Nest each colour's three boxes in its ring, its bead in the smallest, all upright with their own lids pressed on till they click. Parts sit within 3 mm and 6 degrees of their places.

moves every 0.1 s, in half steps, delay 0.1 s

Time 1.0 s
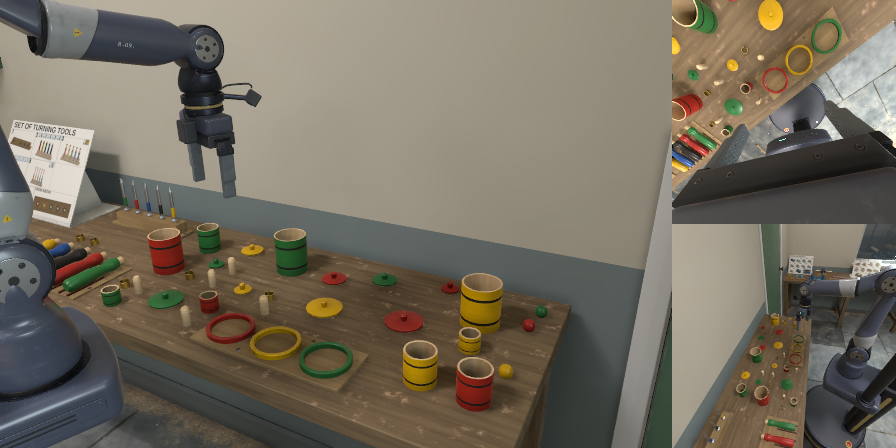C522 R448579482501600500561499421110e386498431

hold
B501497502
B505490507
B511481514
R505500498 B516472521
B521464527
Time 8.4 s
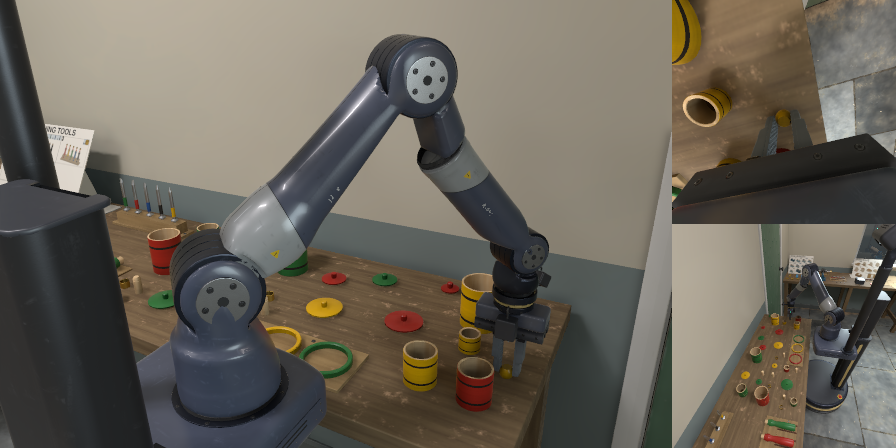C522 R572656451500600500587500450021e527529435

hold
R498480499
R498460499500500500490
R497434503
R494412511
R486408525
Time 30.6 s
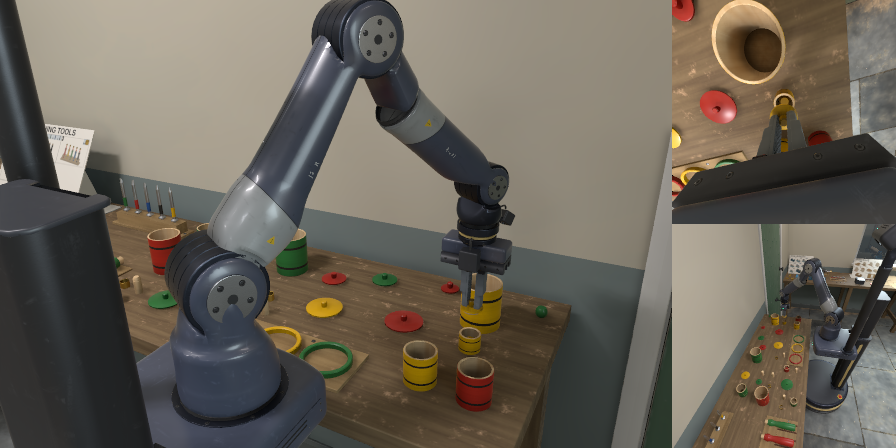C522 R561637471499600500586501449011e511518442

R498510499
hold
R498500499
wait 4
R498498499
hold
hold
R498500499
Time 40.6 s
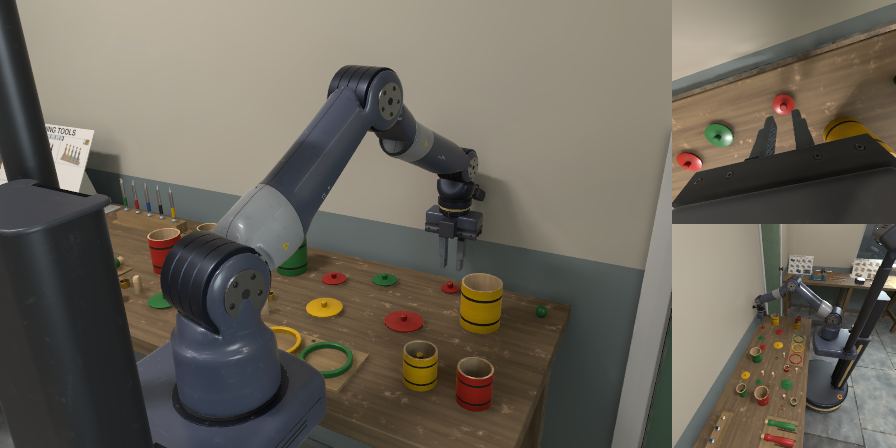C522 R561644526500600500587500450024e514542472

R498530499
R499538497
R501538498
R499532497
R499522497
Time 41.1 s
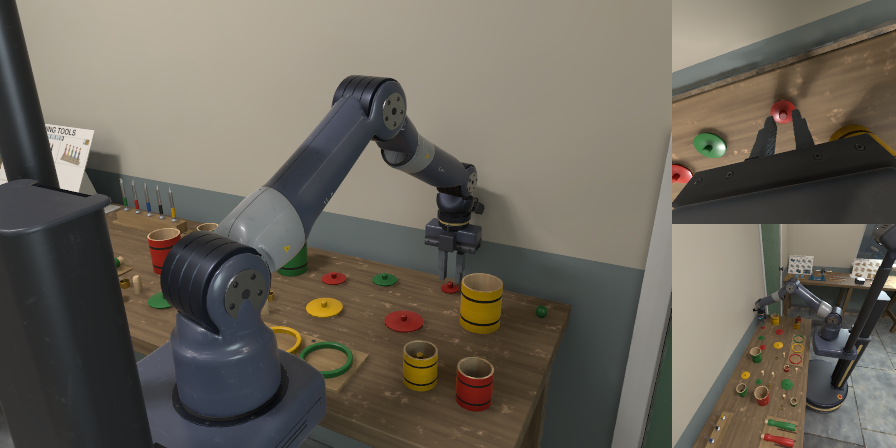C522 R561653526500600500587500450024e516547474

R499514497
R500506500
hold
hold
R499498497500500500475
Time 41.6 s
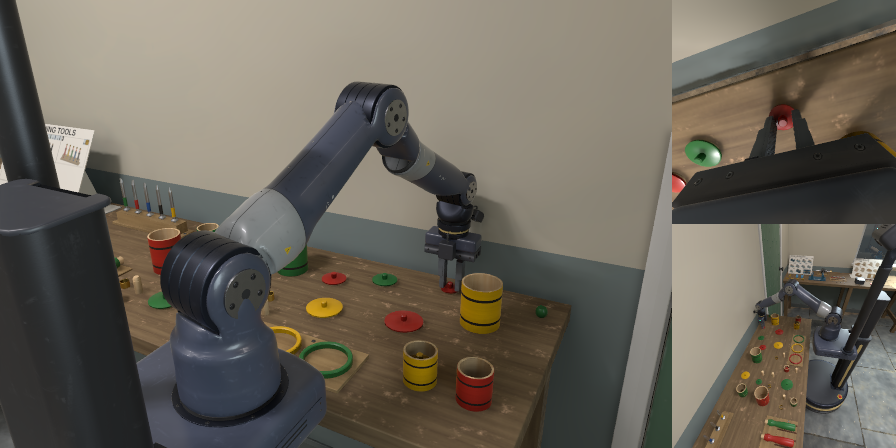C522 R561656526500600500587500450024e516549474

hold
hold
hold
hold
hold
R501482498
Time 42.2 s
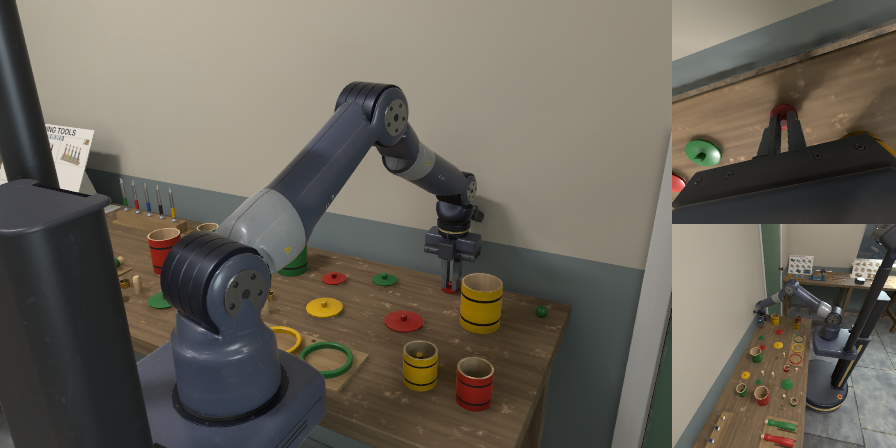C522 R561656526500600500587500450011e516549474

R498462499
R496434499
R492420499
R474428496
R451446494
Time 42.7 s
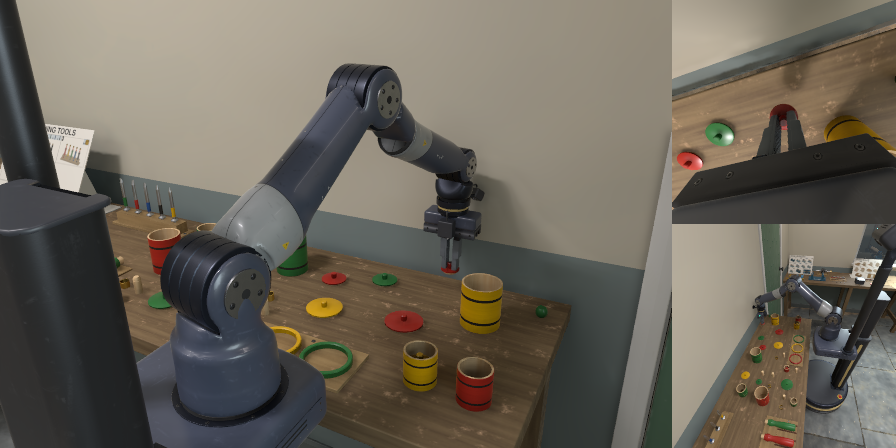C522 R560642526500600500587500450011e513541472

R426470493
R407486491
R397492491
R395494490
R395494490
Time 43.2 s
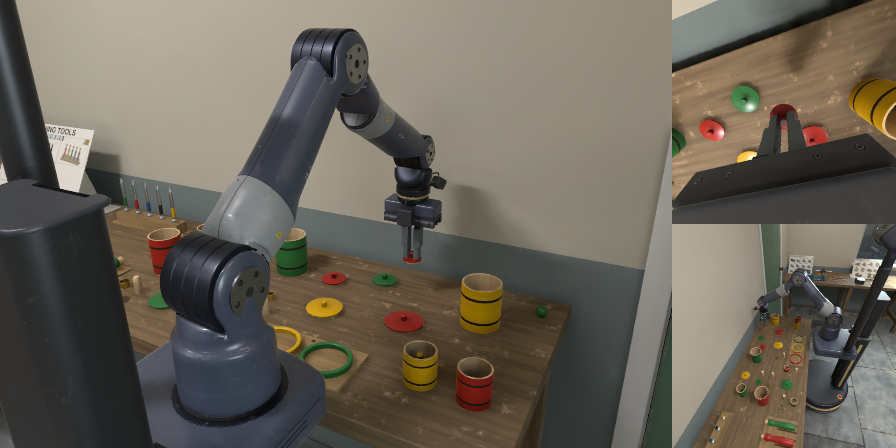C522 R537636524500600500587500450011e501528468

R395494488
R394494488
R395494488
R395494490
R397496491
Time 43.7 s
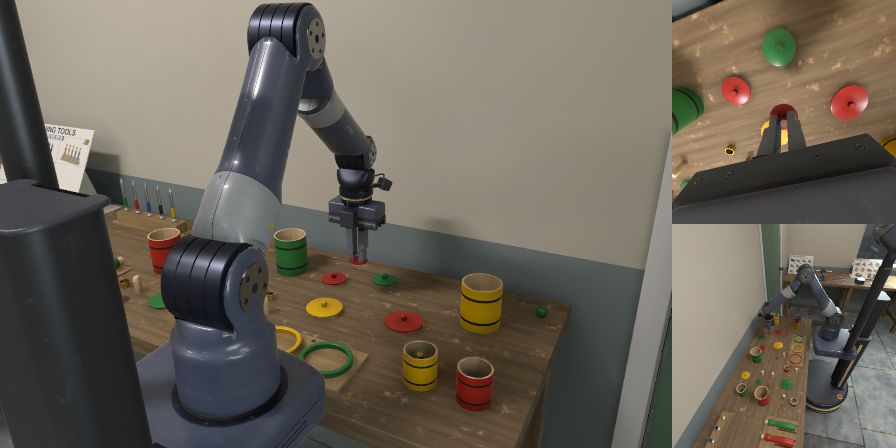C522 R508635521500600501587500450011e486518466

R395496488
R395494488
R397494491
R397496491
R395496488
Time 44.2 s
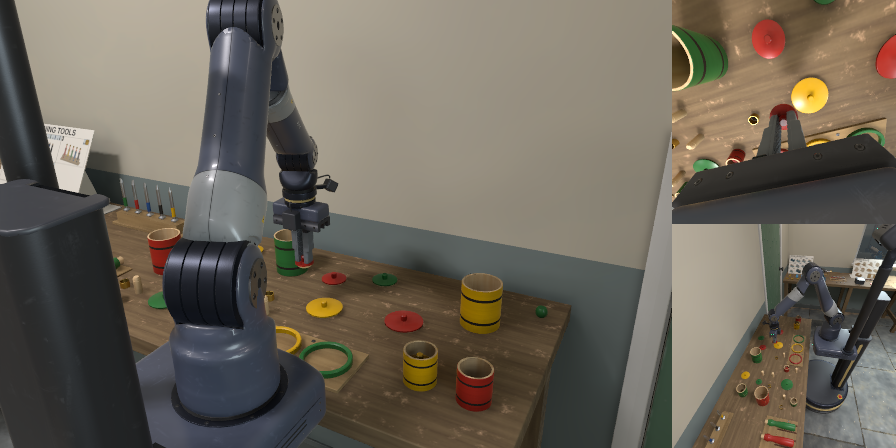C522 R479634519500600501587500450011e471513463

R395494488
R397494491
R397494491497502501500
R399496490
R403496491
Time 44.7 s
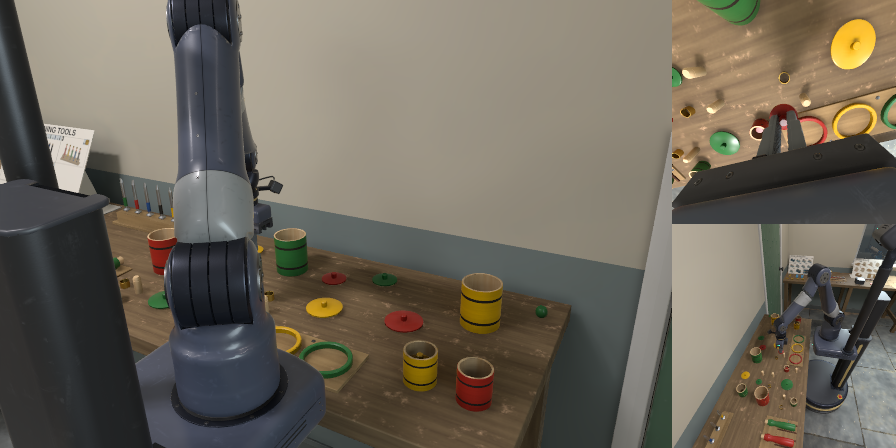C522 R450633517500600500586499449011e458511461

R416500492
R430504493
R449516494
R470524495
R486524497
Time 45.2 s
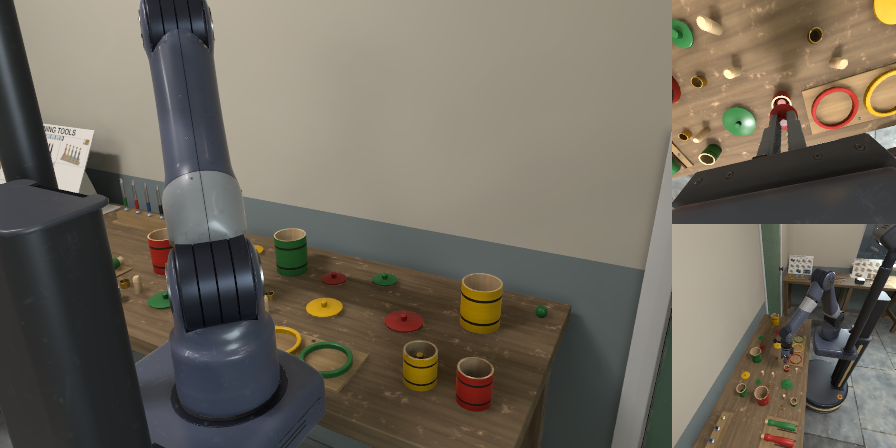C522 R430636515500600499586500449011e446514463

R496518499
R500510500
hold
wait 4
R503498497
hold
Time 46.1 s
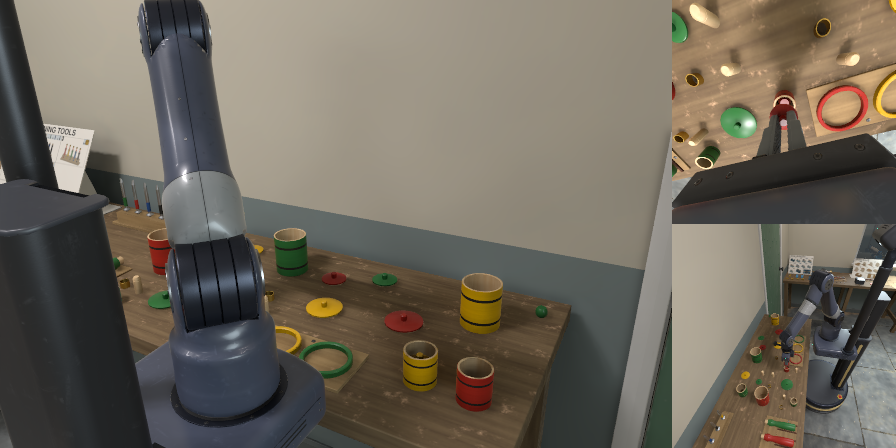C522 R429639515500600500586500449011e446515464

hold
hold
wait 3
R501508498
R501516496
R501526496
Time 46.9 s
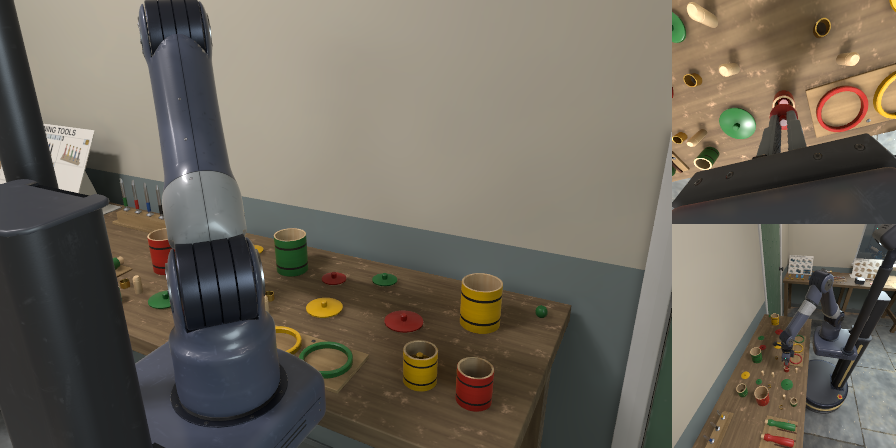C522 R429640515500600499586500449011e445516465

R501532498503498499500
R501528498
R501518498
R501514498
R501512498
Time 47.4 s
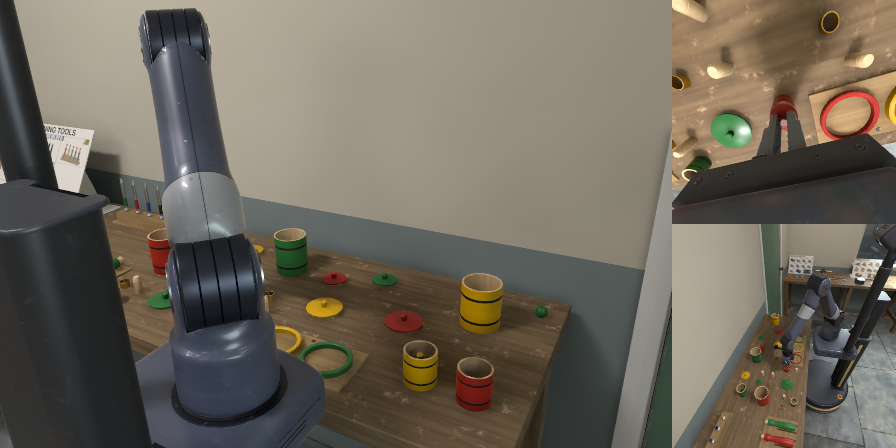C522 R429647515500600500587500450011e444519469

R501510498
R503510499
R503510499
R501512498
R501512498
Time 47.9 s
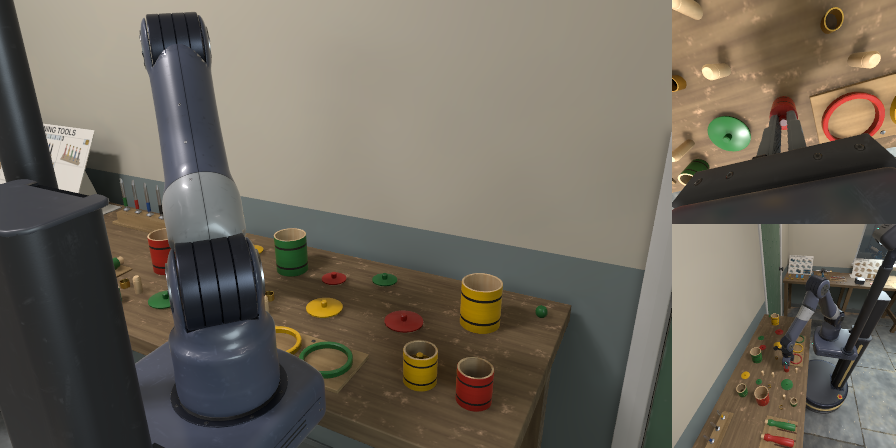C522 R429649515500600501587500450011e444520471

hold
hold
R503492497
R503472497
R503438497
R508416495
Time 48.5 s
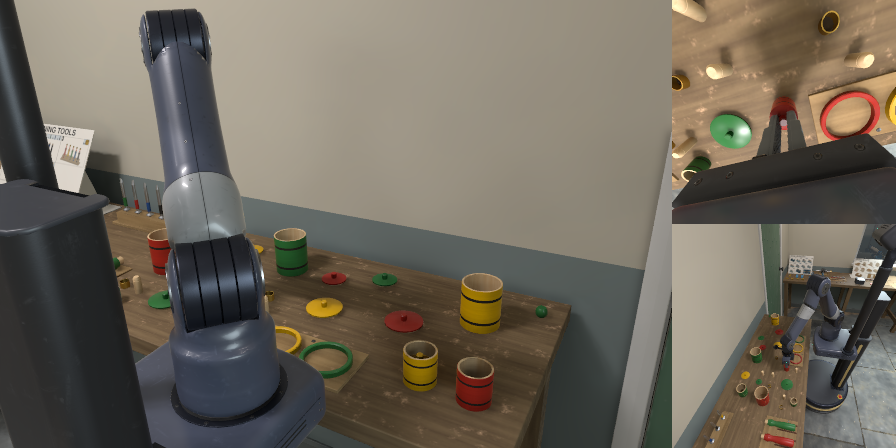C522 R429645515500600500587500450011e444519469

R525424484
R545446470
R568470457
R584484448
R590490442
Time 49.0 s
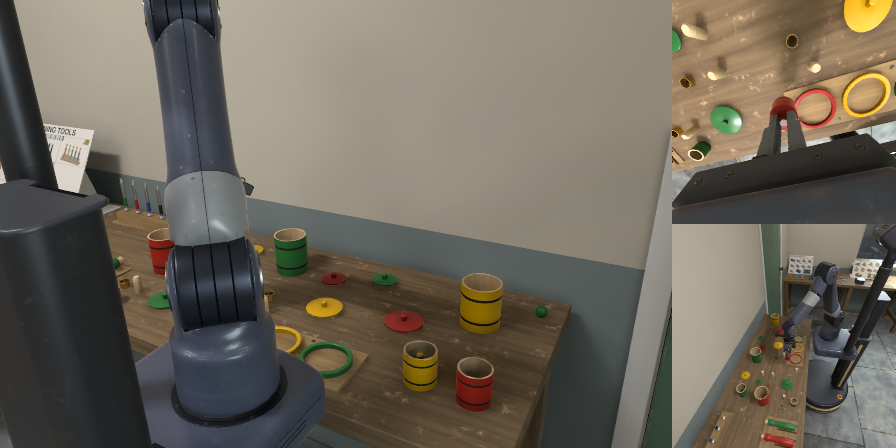C522 R441630507500600501587500450011e452508455

R591492440
R593492441
R593492441
R593492441
R593492441
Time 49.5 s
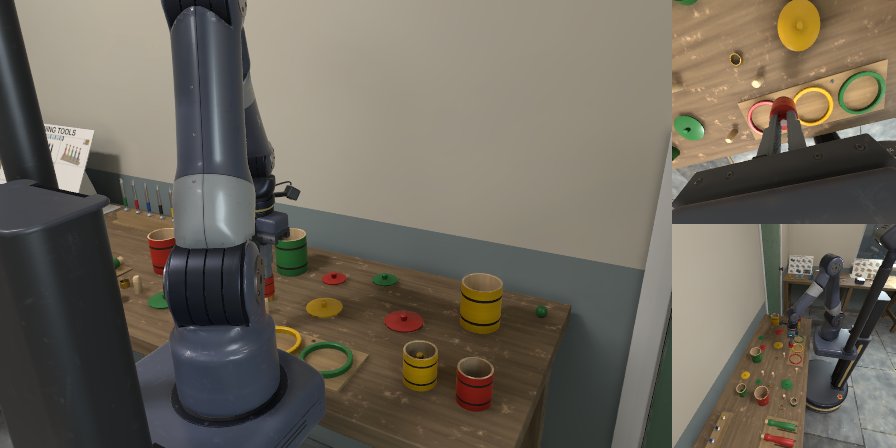C522 R469628490500600501587501450011e464502440

R593492441
R592492443
R592492443
R593494441
R595494442
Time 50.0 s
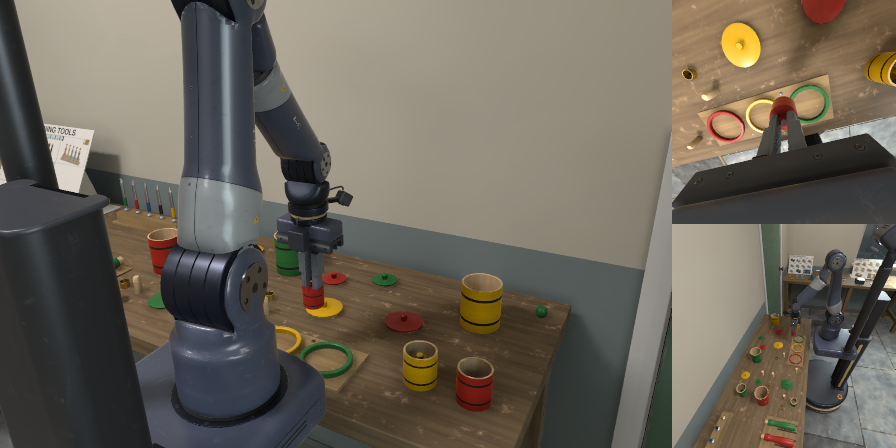C522 R491626476500600501587501450011e470500431

R595492442
R592492443
R594492444
R594494444
R593494441498500499500
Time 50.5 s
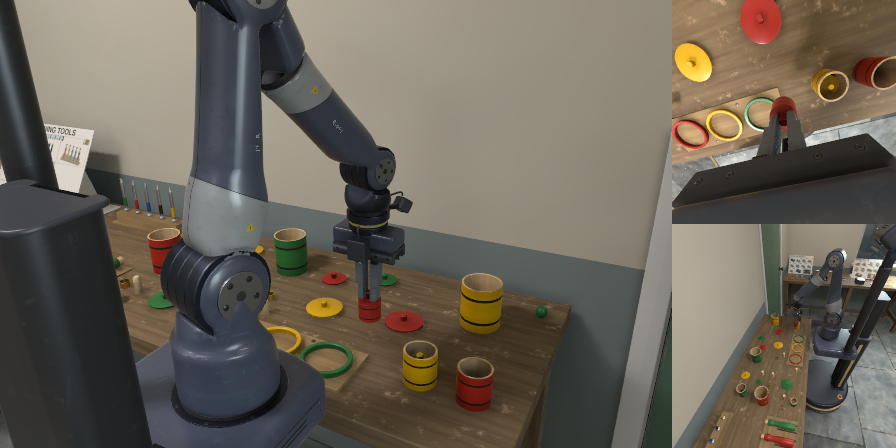C522 R519624459500600501587500450011e478500426

R595494442
R594492444
R591494445
R589494446
R579498451
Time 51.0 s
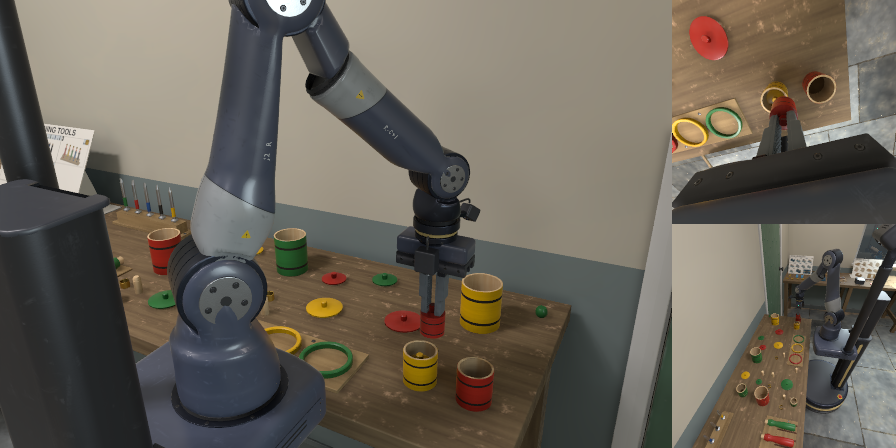C522 R541622445500600500587501450011e487502424

R568502457
R550514470501500498500
R531524480
R516526491
R505520498
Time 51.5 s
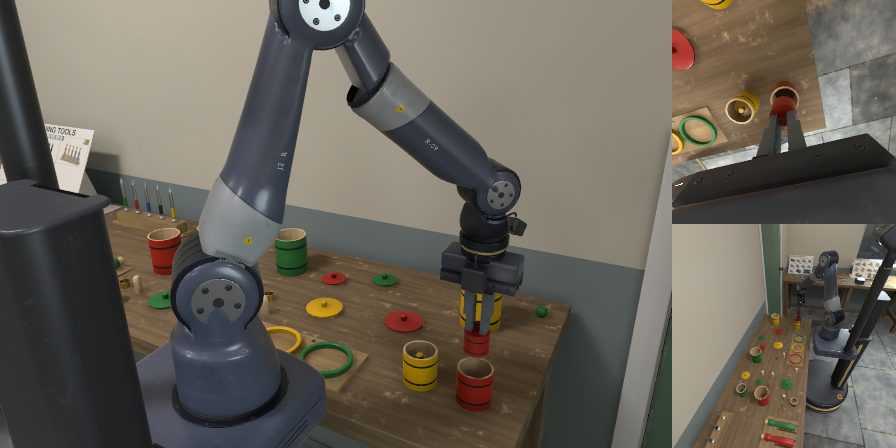C522 R555626436500600501587500450011e498506422

R500510500
hold
R498500499
hold
hold
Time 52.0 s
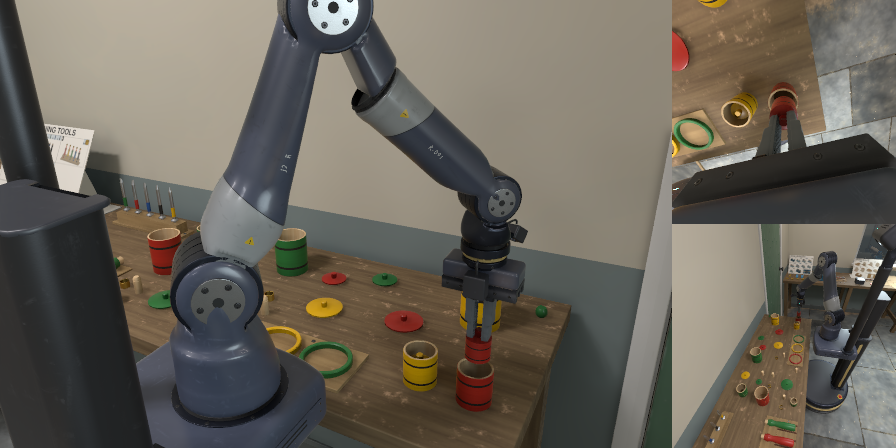C522 R555628436500600500587500450011e501507422

hold
hold
R497500501
hold
hold
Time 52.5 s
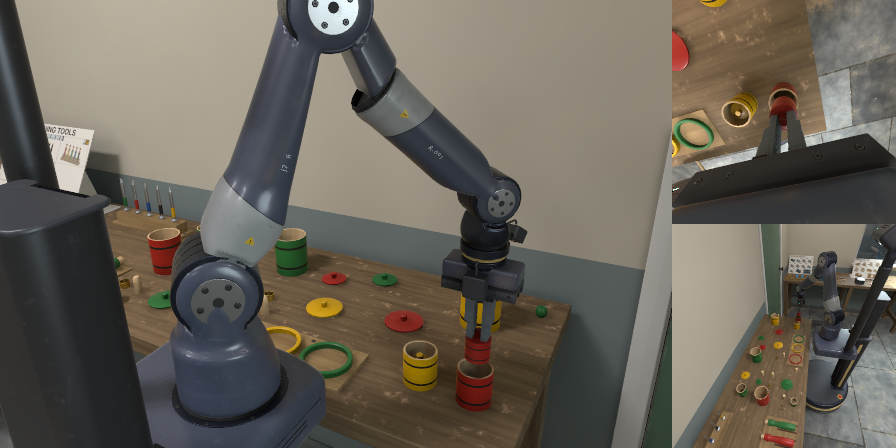C522 R555628436500600500587500450011e501507422

hold
hold
hold
hold
R500510500
R500524500
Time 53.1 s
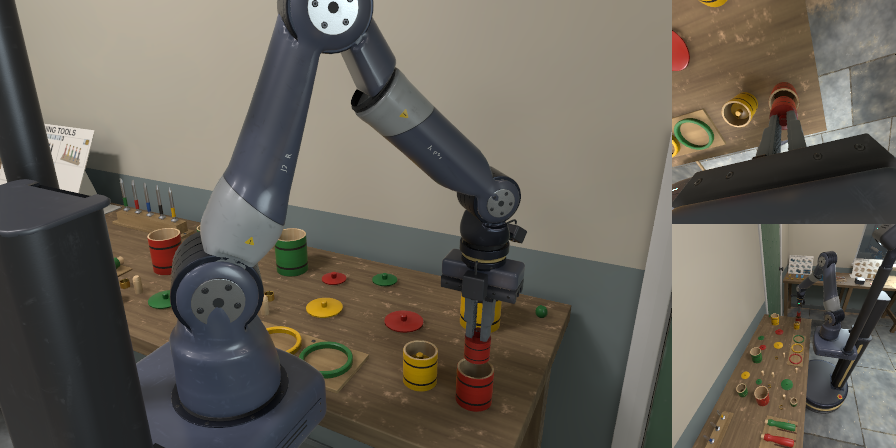C522 R555628436500600500587500450011e501507422

R497542501
R497554501
R500554500
R499550497
R498542499
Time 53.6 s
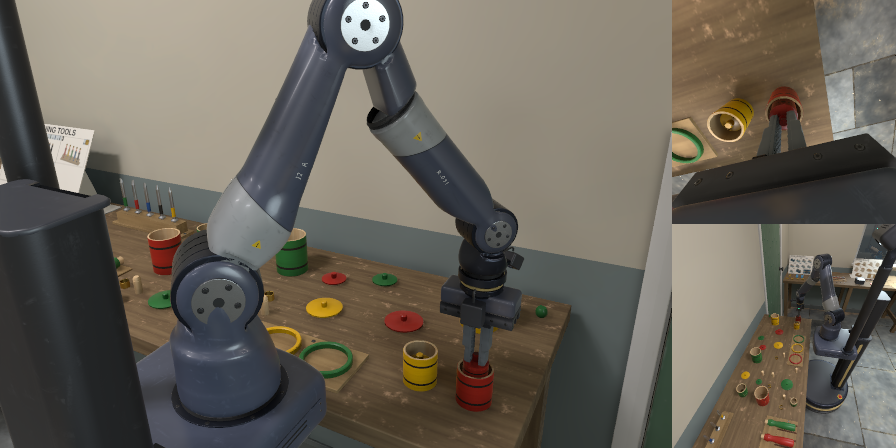C522 R555641436500600500587500450011e509511425

R498532499
R498522499
R498514499
R500506500
hold
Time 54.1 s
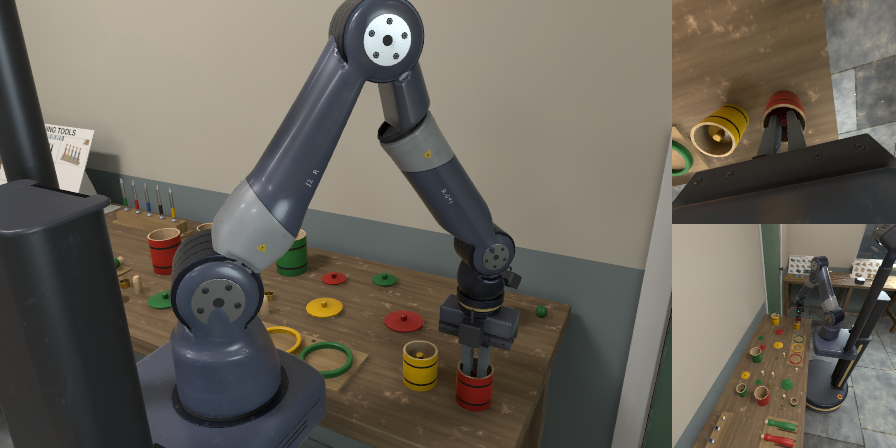C522 R555648436500600501587500450011e515516426

hold
hold
R498500499500500500510
R498500499500500500506
hold
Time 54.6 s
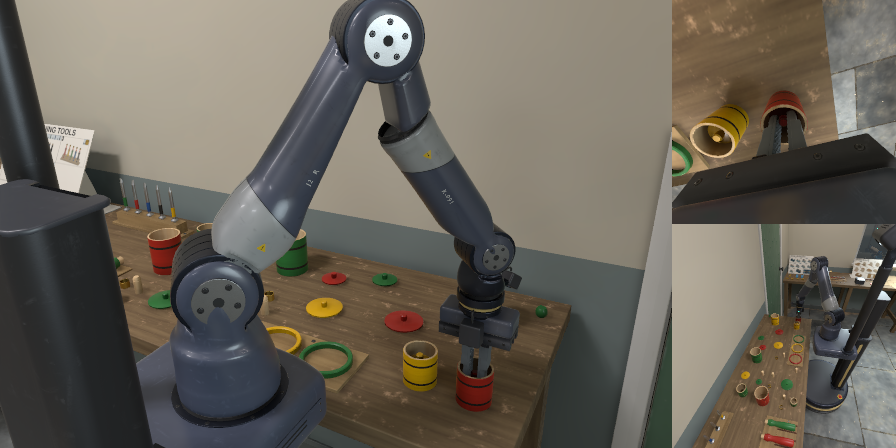C522 R555648436500600500587500450016e515516426

hold
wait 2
R500482500
R502464501
R505446508
R514440520
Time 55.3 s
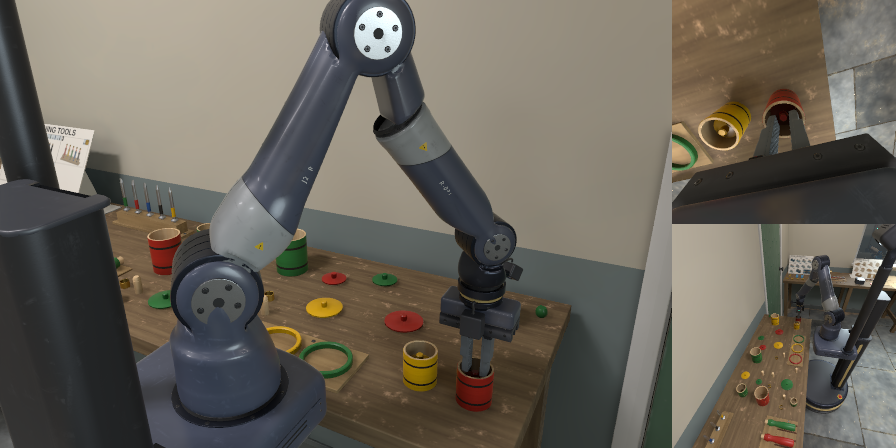C522 R555643436500600500587500450017e513514425

R533446542
R551462564499500502515
R559478576
R562488579
R565494582
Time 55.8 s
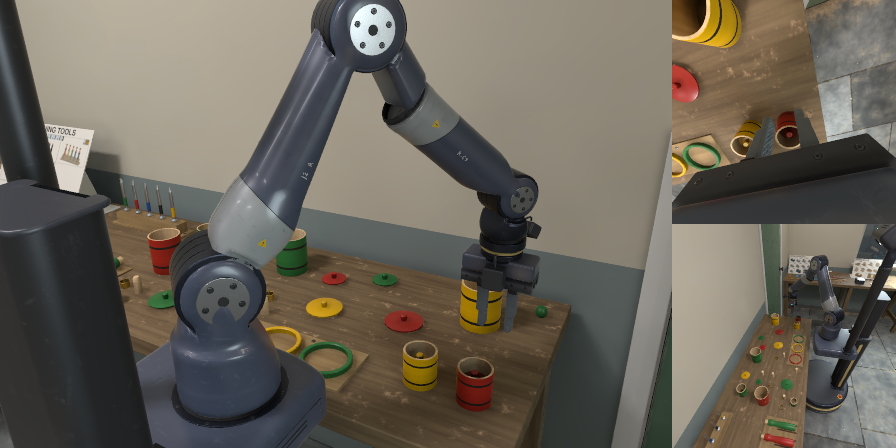C522 R567632452500600500587500450032e510513430

R563498582
R563500583
R563498583
R565500582
R564502580
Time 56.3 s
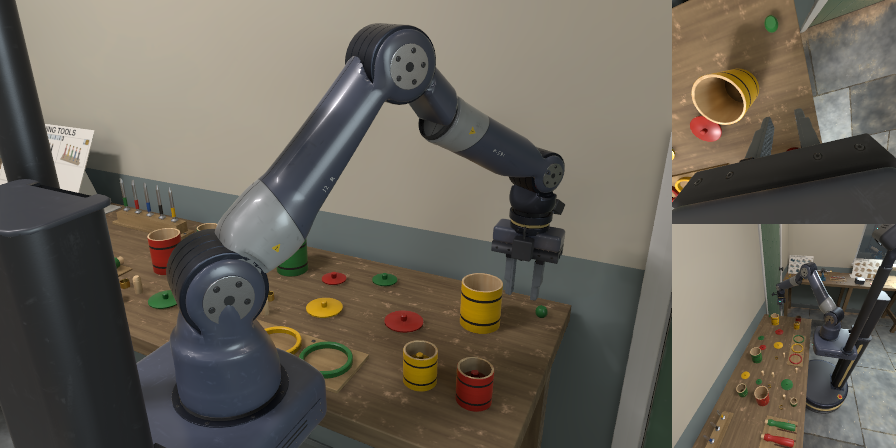C522 R584631475499600500587500450032e521525442

R560508578
R557514575
R549524563
R537530548
R527534531
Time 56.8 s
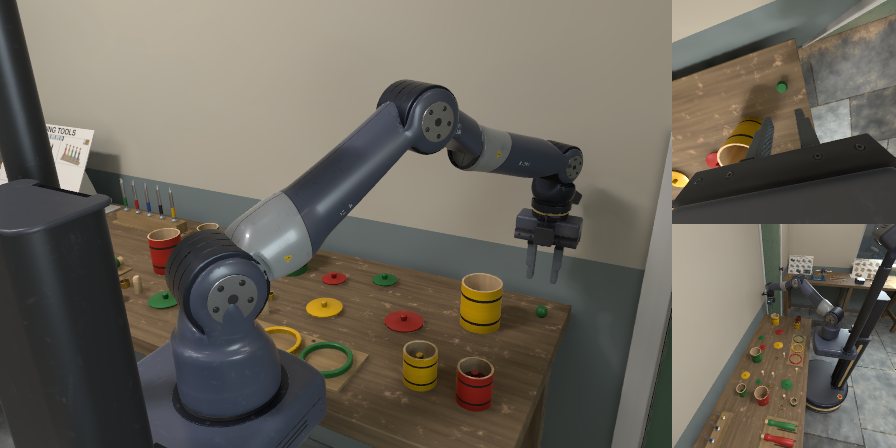C522 R600635495499600500586501450032e531546454

R513536518
R504530506
R502520501
hold
hold
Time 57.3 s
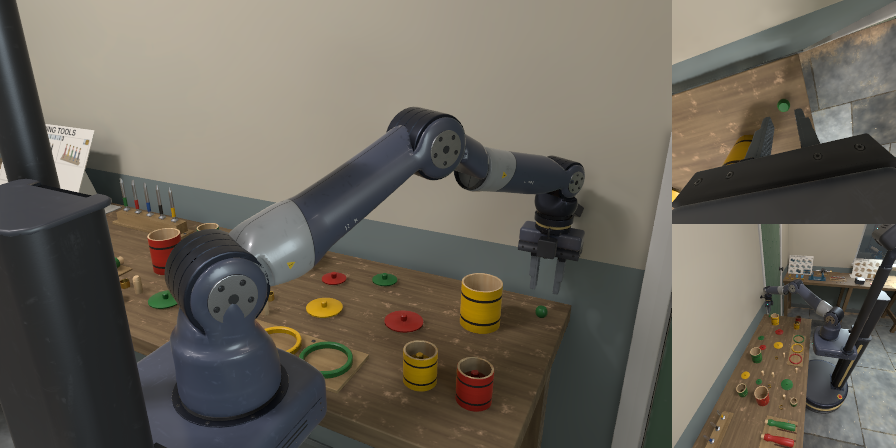C522 R603643498500600500586500450032e535557457

R498498499
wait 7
R497498497
hold
hold
hold
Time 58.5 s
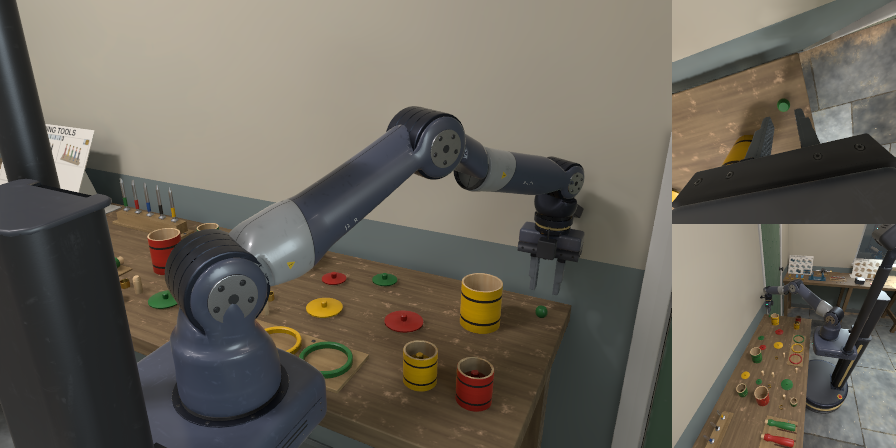C522 R603643498500600500586500450032e535556457

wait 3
R498506499
R500516500
R500530500
R498538499
R498538499
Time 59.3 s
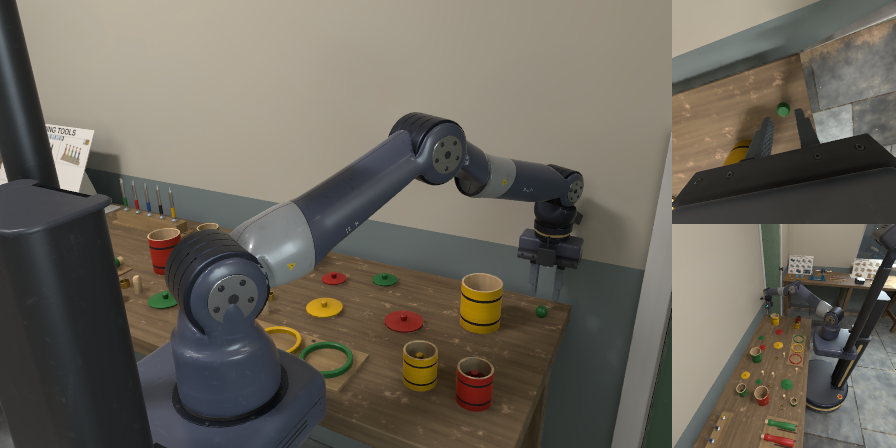C522 R603650498500600500586500450032e536560458

R499532497
R499522497
R498512499
R498506499
hold
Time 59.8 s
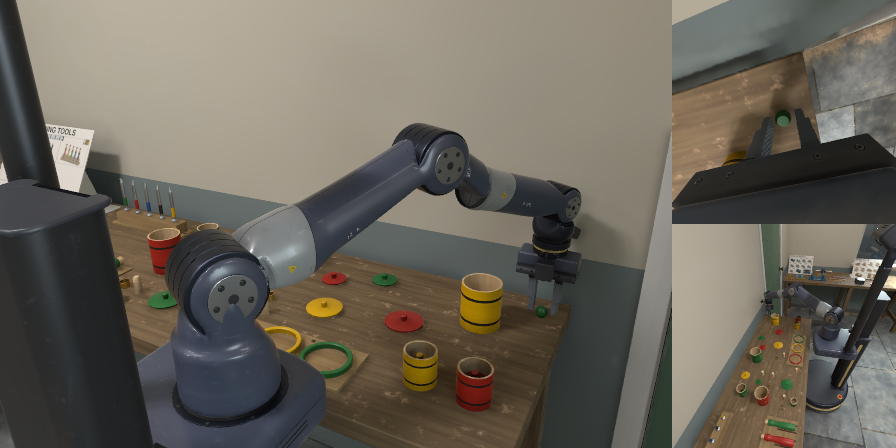C522 R603655498500600500586500450032e537563458

hold
R498498499500500500482
hold
hold
hold
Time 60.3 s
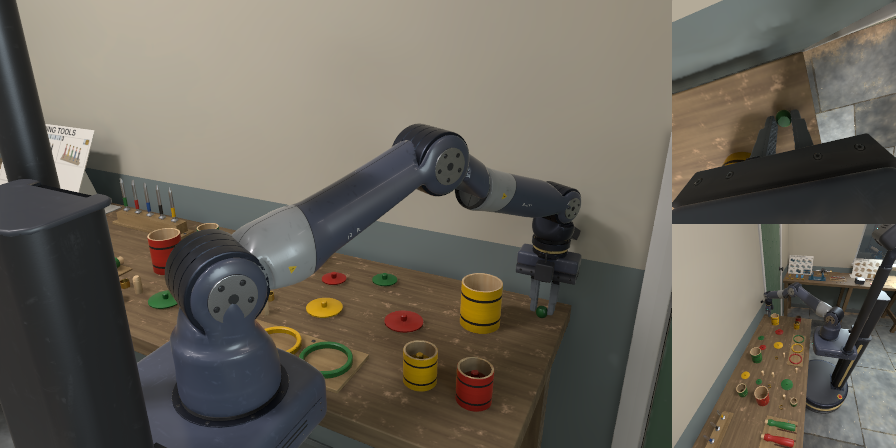C522 R603655498500600500586500450022e537563458

hold
hold
R499498497501500498490
hold
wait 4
R498480499
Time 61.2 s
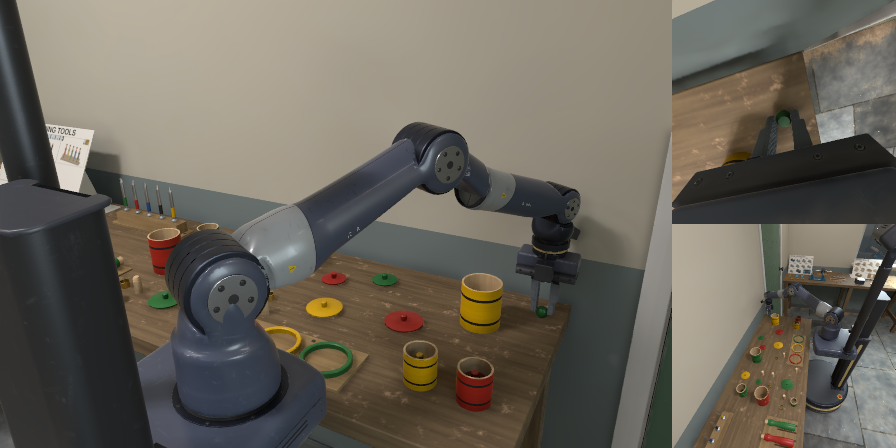C522 R603655498500600500586500450021e537563458

R496456500
R489428500
R477410500
R456406503
R435414503
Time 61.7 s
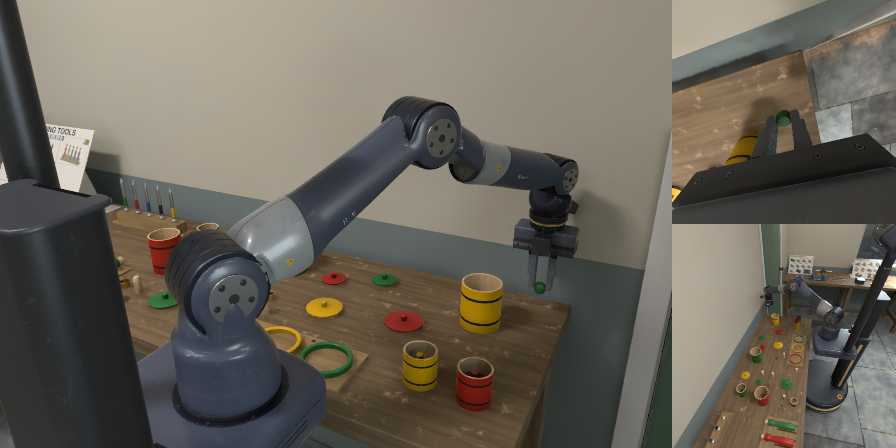C522 R599639498501600501586500450021e533552457

R415436504
R402456506499500502500
R393474505
R392484504
R401492503
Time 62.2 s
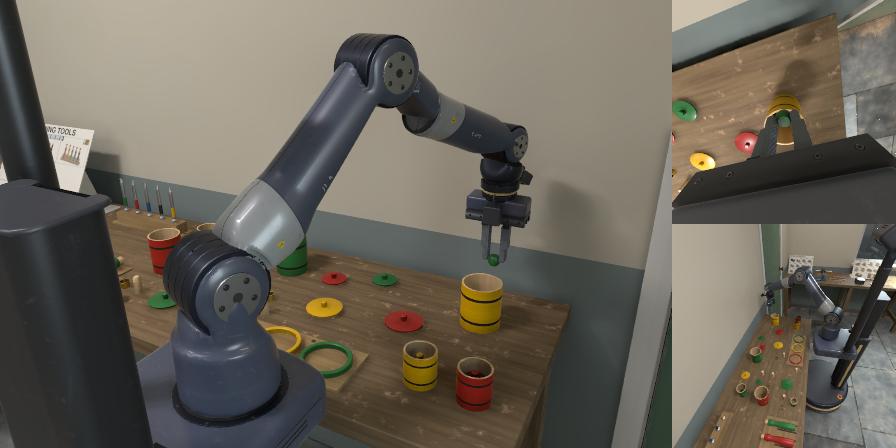C522 R574626500501600500586500450021e517529455

R411494503
R435496501
R459496502
R481498499
hold
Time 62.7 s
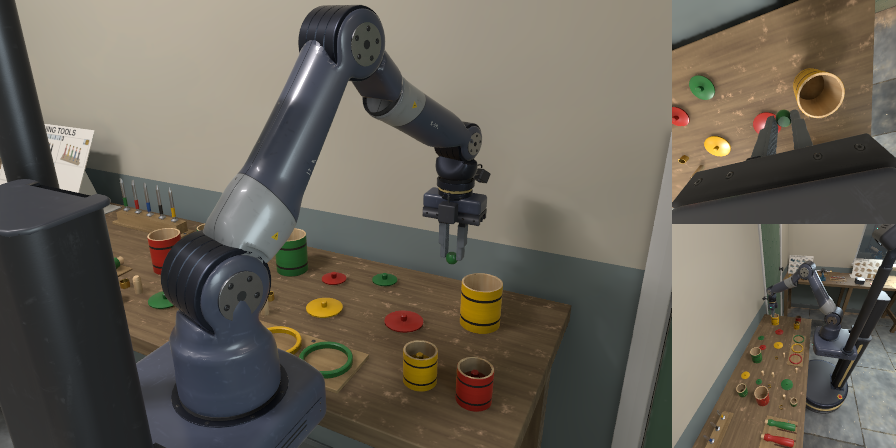C522 R556625501500600500587500450021e505519453

hold
R500498500
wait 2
B499504500
B498514500
B496528500
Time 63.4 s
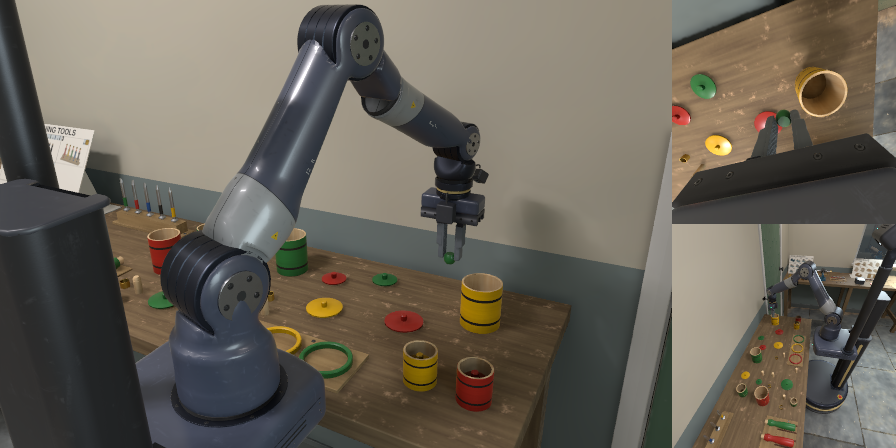C522 R555625501500600500587500450021e505519454

B493542500
B492551500
B491556500
B491556500
B492552500
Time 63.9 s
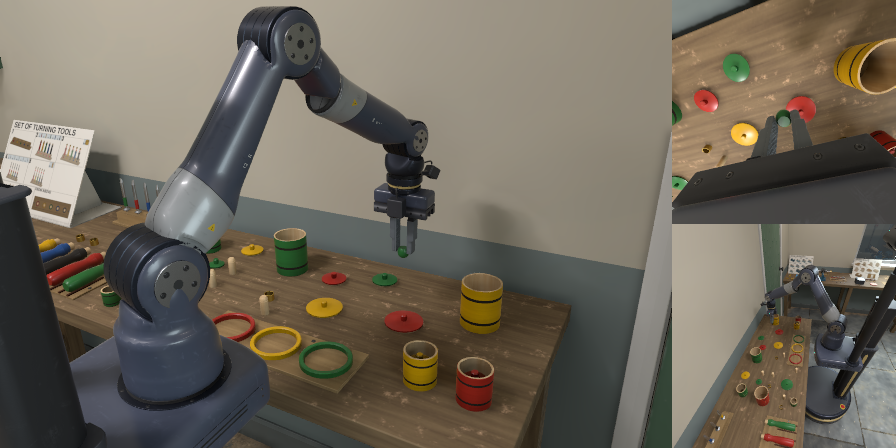C522 R530625511500600500587500450021e483519462

B493544500
B495532500
B497517500
hold
hold
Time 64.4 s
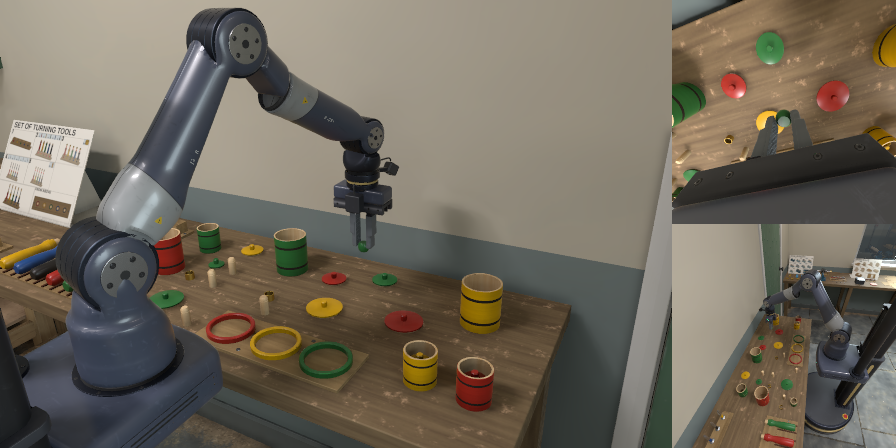C522 R513625517500600500587500450021e463519470

hold
hold
R481500499
R461502500
R435502503
